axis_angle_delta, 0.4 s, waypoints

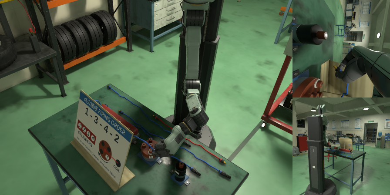R 778 83 954, 18 -78 -60, 98 17 8, 3, tips 23 40 149, 21 70 150, 8 54 76, -13 51 67. Base. Camera 1470 389 1920, -68 -35 -64, -45 90 -1

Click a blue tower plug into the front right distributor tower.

position: -2.1 -1.9 1.3; rotation: -0.97 -0.22 -0.05 16.5; gripper: 0.0; thumb: 0.3 3.0 -1.2; index: 0.6 -2.9 -1.3; middle: 0.0 -0.1 0.1; ring: 0.0 0.0 0.0
base: 0.0 0.0 0.0
